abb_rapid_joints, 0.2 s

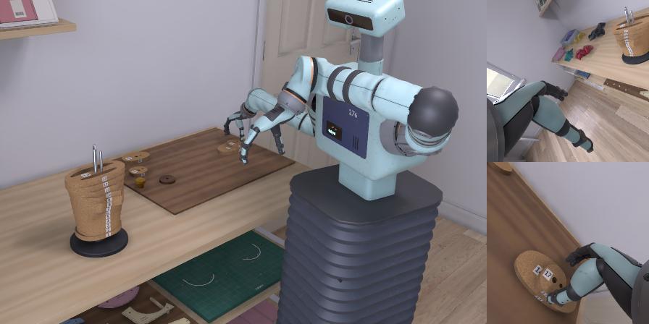R joints -32 17 67 106 57 -81 38, 29 -685 825, 0 0 -100, 29 -96 0, 65, tips 13 1 105, 17 78 105, 3 78 106. L joints 116 69 -79 126 113 -99 115, 431 118 1156, 0 0 -100, -100 0 0, 81, tips 13 10 103, 18 -89 104, 3 -90 105. Torso joints 257. Base. Camera 1071 1061 1668, -48 -77 -42, -86 50 6
T_ROB_R: MoveAbsJ [-31.7,17.4,66.8,106.3,56.9,-81.0,38.1], vmax, fine, tool0;
T_ROB_R: g_MoveTo 64.7;
T_ROB_R: Set_thumb [12.9,0.6,104.5];
T_ROB_R: Set_index [17.4,77.8,105.1];
T_ROB_R: Set_middle [3.3,78.1,105.5];
T_ROB_L: MoveAbsJ [116.4,68.7,-78.8,126.3,112.7,-98.7,115.4], vmax, fine, tool0;
T_ROB_L: g_MoveTo 80.6;
T_ROB_L: Set_thumb [12.8,10.3,103.3];
T_ROB_L: Set_index [17.8,-89.1,104.2];
T_ROB_L: Set_middle [3.4,-89.6,105.2];
Set_torso [256.9];
Set_base [0.0,0.0,0.0];

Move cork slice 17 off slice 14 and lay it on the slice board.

T_ROB_R: MoveAbsJ [-30.6,15.9,66.3,104.5,55.3,-77.9,34.4], vmax, fine, tool0;
T_ROB_R: g_MoveTo 63.7;
T_ROB_R: Set_thumb [12.9,2.0,104.5];
T_ROB_R: Set_index [17.4,75.9,105.1];
T_ROB_R: Set_middle [3.3,77.2,105.5];
T_ROB_L: MoveAbsJ [116.4,68.6,-78.9,126.3,112.7,-98.6,115.4], vmax, fine, tool0;
Set_base [0.1,0.0,0.0];
